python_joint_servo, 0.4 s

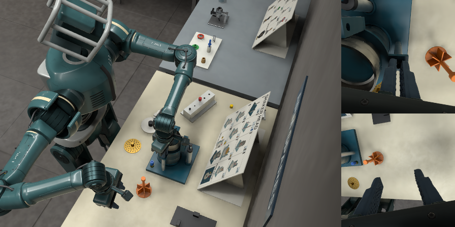R joints 139 88 -118 119 -72 93 27, 360 -357 1169, 15 22 -96, 13 -97 -20, 53. L joints 91 5 -99 92 -90 81 -103, 396 -56 1006, 0 0 -100, -17 -99 0, 8. Torso joints 486. Base. Camera 680 -784 2294, -21 57 -79, 92 38 3
right.servo_j([2.418, 1.530, -2.059, 2.068, -1.260, 1.621, 0.467])
right.gripper.move(0.053)
left.servo_j([1.586, 0.093, -1.735, 1.613, -1.564, 1.411, -1.796])
left.gripper.move(0.008)
torso.move(0.486)
base.move(0.000, 0.000, 0.000)

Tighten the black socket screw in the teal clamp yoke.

right.servo_j([2.417, 1.531, -2.060, 2.070, -1.261, 1.619, 0.468])
left.servo_j([1.587, 0.096, -1.739, 1.618, -1.563, 1.406, -2.707])
left.gripper.move(0.000)
torso.move(0.487)
